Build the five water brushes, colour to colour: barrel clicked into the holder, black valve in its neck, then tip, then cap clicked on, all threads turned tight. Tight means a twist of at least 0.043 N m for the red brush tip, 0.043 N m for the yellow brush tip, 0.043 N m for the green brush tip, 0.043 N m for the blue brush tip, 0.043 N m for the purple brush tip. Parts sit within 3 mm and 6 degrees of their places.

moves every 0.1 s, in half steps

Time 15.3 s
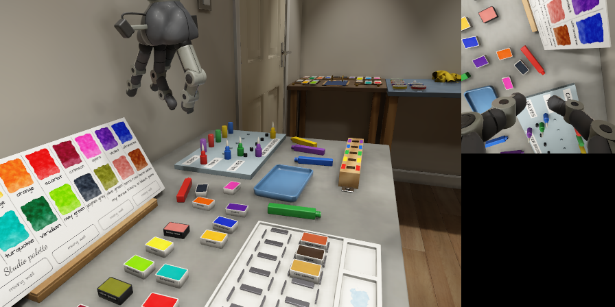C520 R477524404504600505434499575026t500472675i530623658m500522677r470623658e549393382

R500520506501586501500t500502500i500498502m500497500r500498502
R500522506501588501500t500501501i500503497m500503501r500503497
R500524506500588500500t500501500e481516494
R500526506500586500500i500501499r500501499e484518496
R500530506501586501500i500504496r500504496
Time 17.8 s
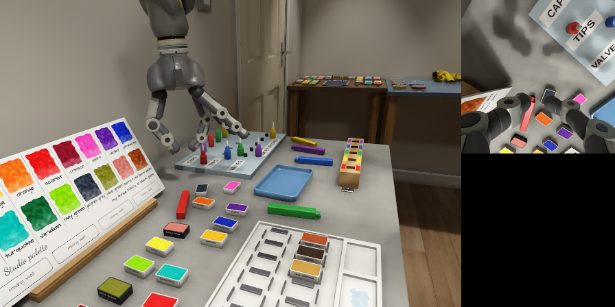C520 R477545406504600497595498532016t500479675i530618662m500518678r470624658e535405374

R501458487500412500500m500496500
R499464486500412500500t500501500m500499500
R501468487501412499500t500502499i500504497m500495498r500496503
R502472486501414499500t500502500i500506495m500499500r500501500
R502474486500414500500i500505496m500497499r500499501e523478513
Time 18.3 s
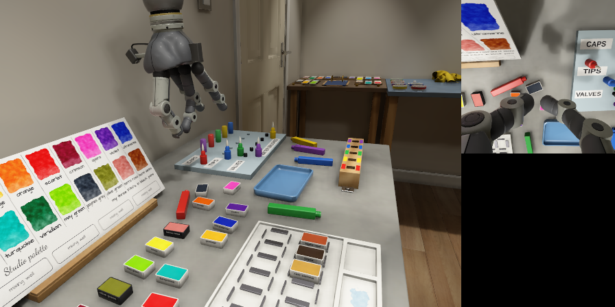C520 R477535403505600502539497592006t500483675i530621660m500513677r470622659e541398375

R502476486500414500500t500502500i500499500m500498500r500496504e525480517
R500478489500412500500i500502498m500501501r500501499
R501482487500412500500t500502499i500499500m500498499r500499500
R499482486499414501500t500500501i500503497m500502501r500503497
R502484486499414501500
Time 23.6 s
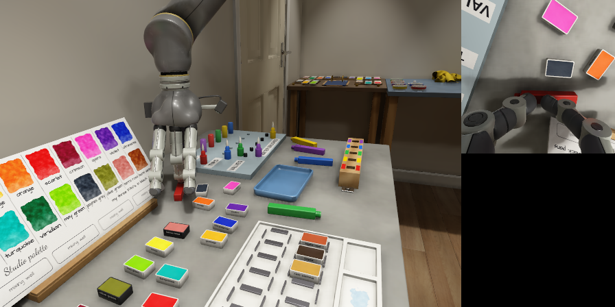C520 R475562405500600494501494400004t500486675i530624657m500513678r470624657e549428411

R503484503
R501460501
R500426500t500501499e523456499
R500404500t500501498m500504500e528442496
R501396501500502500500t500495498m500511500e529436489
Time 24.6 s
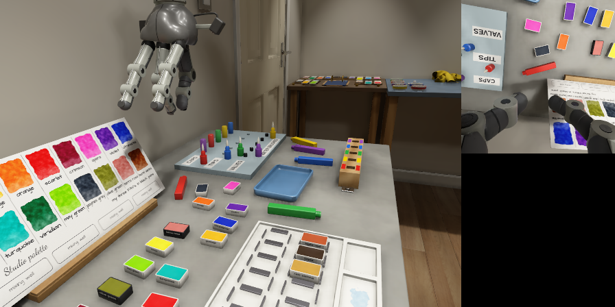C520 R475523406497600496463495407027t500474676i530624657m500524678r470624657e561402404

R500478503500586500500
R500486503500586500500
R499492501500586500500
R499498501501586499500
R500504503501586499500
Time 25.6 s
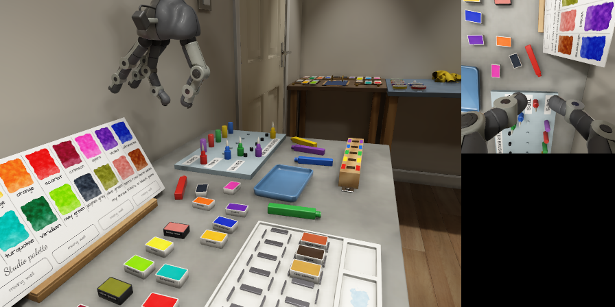C520 R475522407497600504412496547027t500474676i530624657m500524678r470624657e554393388

R499516501500586500500
R499518501500586500500
R500522503501586499500
R499524501501584499500
R497522503500584500500e475516488
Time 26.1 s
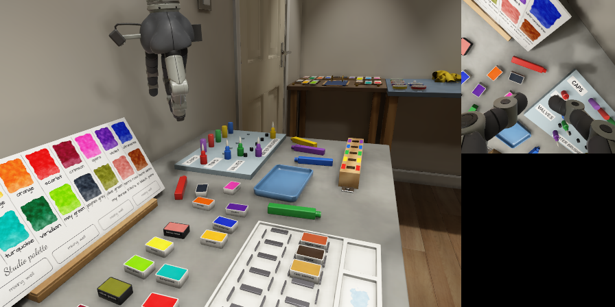C520 R475528408502600505475496597027t500474676i530624657m500524678r470624657e546396381

R500524503500586500500e477520493
R500530503500586500500
R499532501500586500500
R499534501499586499500
R499534504499586499500
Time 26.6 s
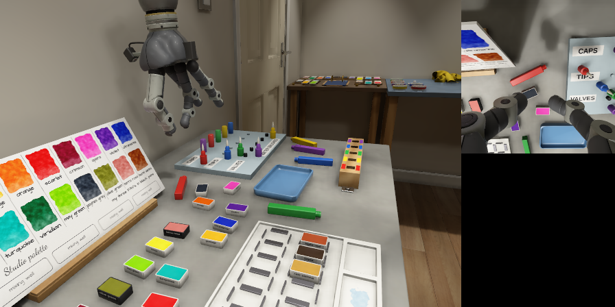C520 R474536408506600500555497583027t500474676i530624657m500524678r470624657e539402378

R500540503500586500500
R499544501500584500500e480526495
R500552503500584500500e479532500
R500558506500580500500
R500556503499558501500
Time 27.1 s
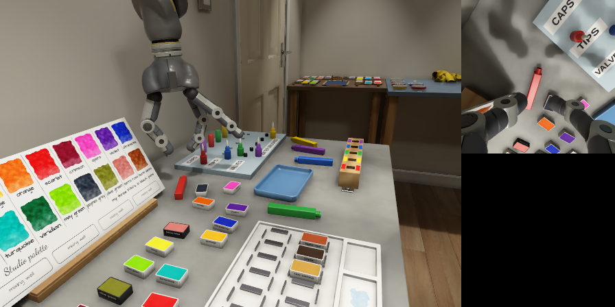C520 R474549409505600495599496517027t500474676i530624657m500524678r470624657e532411377

R500548500501534501500
R501528501501514501500
hold
R500498500500500500500
hold
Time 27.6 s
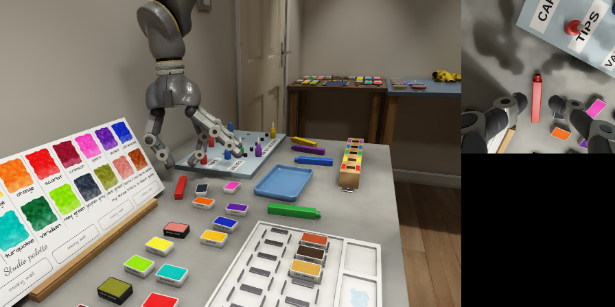C520 R474556410503600495600497501027t500474676i530624657m500524678r470624657e530415377

hold
R502514504
R503528508
R502540507501498501500
R499542504t500504500m500497500
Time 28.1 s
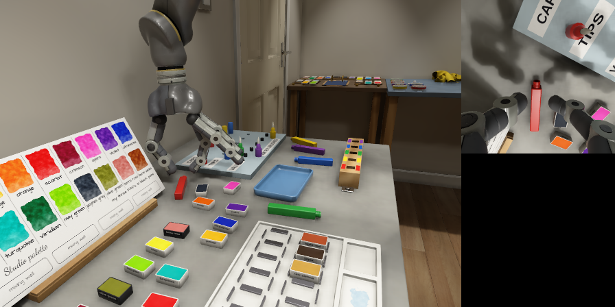C520 R475561411503600495600497502027t500474676i530624657m500524678r470624657e528419378

R499532501t500507498i500498502m500490497r500498502
R500520500t500503500i500501500m500497500r500501500
Rt500508497i500498502m500489496r500498502
R501502499t500499500i500501500m500503501r500501499
Rm500503501
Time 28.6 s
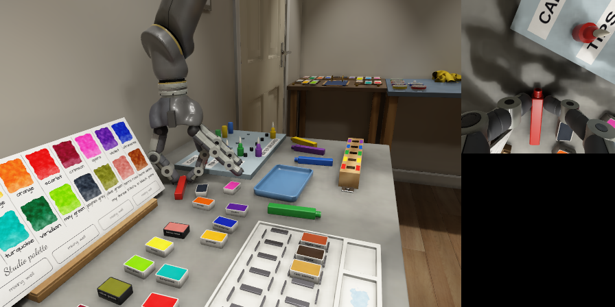C520 R474566411503600495600497502013t500480675i530623658m500516676r470622659e527423379

Rt500497501m500505502
hold
Rt500502501m500497500
Rt500503501m500495500
R500502500500498500500t500504501m500495500
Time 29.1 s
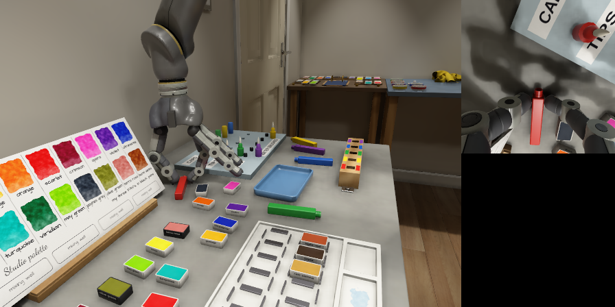C520 R474566411503600495600498502015t500479676i530624657m500518678r470622659e527423379

R501502501t500505500m500495500
R503498500499502499500t500501499m500498499
R503482500499502499500t500512495i500497503m500481492r500501499
R504462496499494499500t500523488i500493506m500465480r500497502
R524448476498468493500t500531483m500455471r500493505
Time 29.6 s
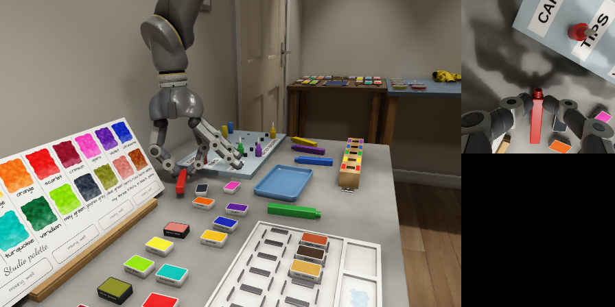C520 R476561410504600495600497507009t500482675i530620661m500515677r470618663e528420378

R546448458497440486500i500492506r500492506e518450484
R559462451495424479500i500492506r500495504e515458484
R566478449493418478500t500529485i500492506r500498501
R569488452489416476500i500492505
R572492454485416475500i500492505r500499500
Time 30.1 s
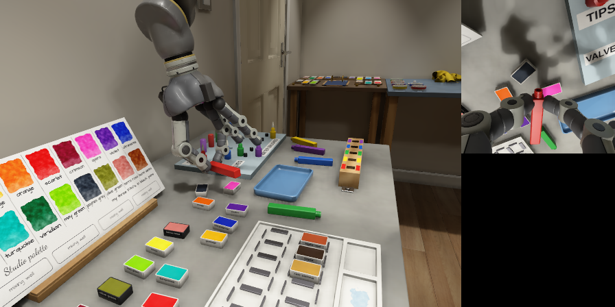C520 R493553397525597499566484573009t500483674i530609669m500515677r470609670e532409373

R572492460483416474500i500492505r500495503
R571492464483416474500i500492505r500493504
R572490469480418471500e504490490
R572490471478420471500r500495502
R571490478476422470500r500496502
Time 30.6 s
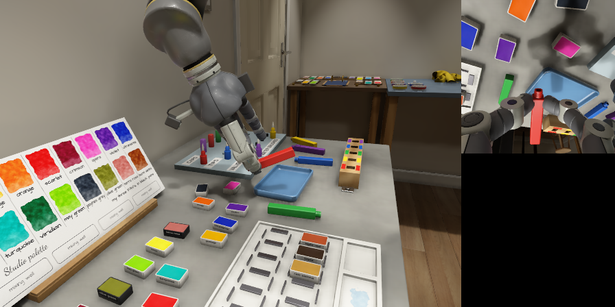C520 R514550388545589510490494599009t500483674i530600675m500515677r470601674e533405370

R570488483474422466500r500496502
R567486486473424464500r500495502
R565484489470426465500
R565482494470428462500
R564480496470428459500e495502490
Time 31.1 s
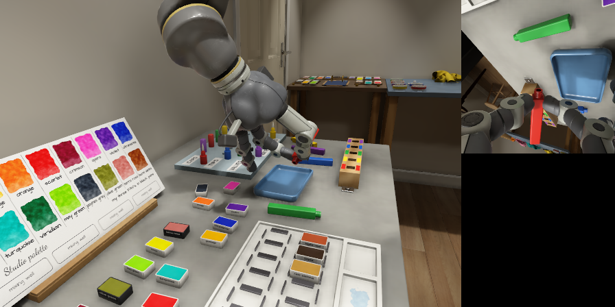C520 R533545386560575526431532565009t500483674i530600675m500515677r470595676e532404366

R559480497467430456500
R558478502465432455500
R557476506464434453500
R553474508465436452500
R549474509465438449500
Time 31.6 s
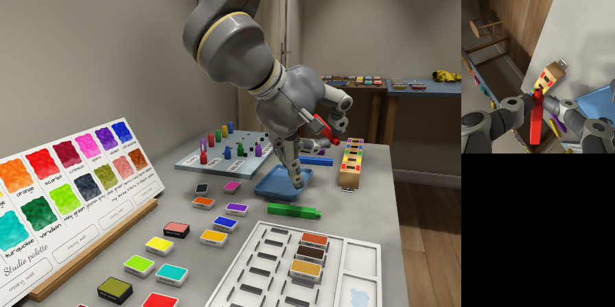C520 R548538387567559545434575499009t500483674i530600675m500515677r470595676e532403362

R546474512465440446500
R543474515465444443500
R539474517468446441500
R535474518469448439500e486516479
R529474519469450436500e486516479
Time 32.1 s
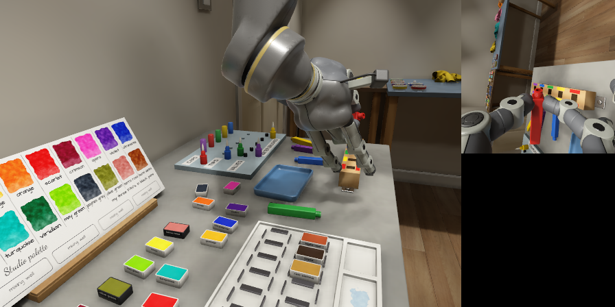C520 R559531392565540564496587450009t500483674i530600675m500515677r470595676e529405357

R526476519469452433500e483520474
R523478519471454430500
R518482519473458429500
R515486519474460428500
R512496519477462425500
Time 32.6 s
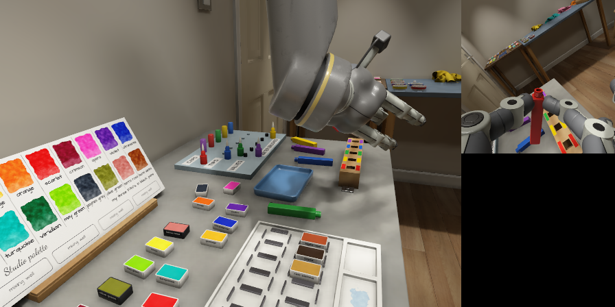C520 R564525398554519582568547444009t500483674i530600675m500515677r470595676e524412348

R508512518478466423500e467568462
R503540514483472430500e463592466
R502564513486478444500e465608468
R502566507493486466500e474592481
R501554501
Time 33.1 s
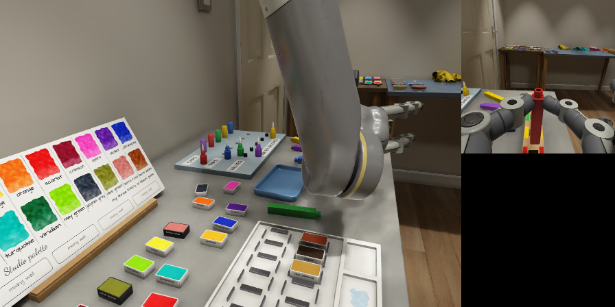C520 R565538402543504590590499457009t500483674i530600675m500515677r470595676e515436339

R500530500
R500510500499500501500
hold
hold
R496506502497506500500
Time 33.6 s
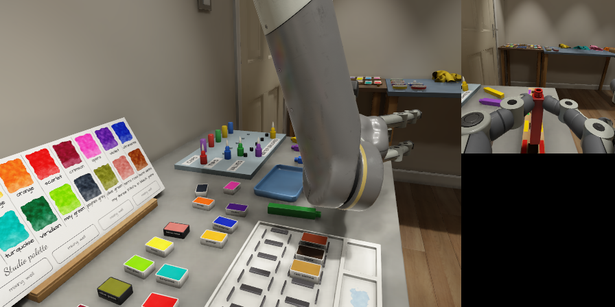C520 R565540402543505590590500457009t500483674i530600675m500515677r470595676e515440339

R493514502494510500500
R494518503494508500500
R499518501m500455471r500499500
R500516500
R500514500
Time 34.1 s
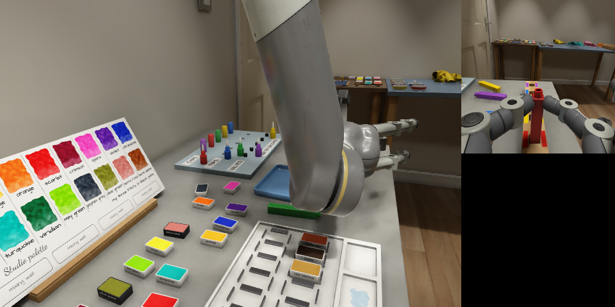C520 R564545402547508588588498453009t500483674i530600675m500515677r470594676e514442342

R500508500
hold
hold
R500508500
R500516500
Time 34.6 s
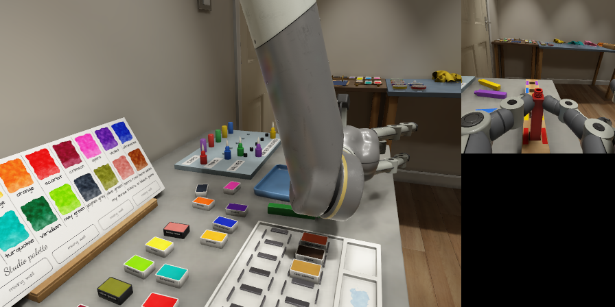C520 R564547402547507588588498453009t500483674i530600675m500515677r470594676e514444342

R500522500
R500524500
R500524500
R499526501
R499520501
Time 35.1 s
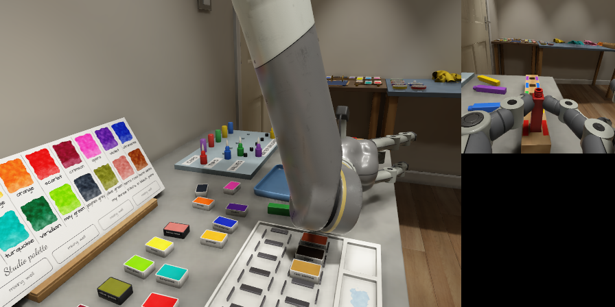C520 R564551402547507588588499453009t500483674i530600675m500515677r470594676e514449342

hold
hold
R500502500
R500496500t500523490m500465481
R500496500t500508497m500487495
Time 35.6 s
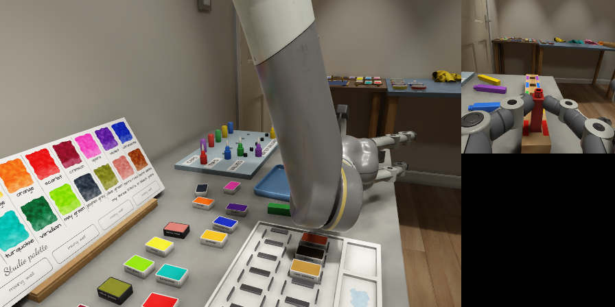C520 R564551402547508588588498453009t500483675i530600675m500515677r470594676e514448342

R500496500500498500500t500499500m500501500
Rt500498500m500502500
R499494499500502500500t500497500m500502500
R494480489t500496500m500503500
R489464479i500502499m500504500r500502499e504458496
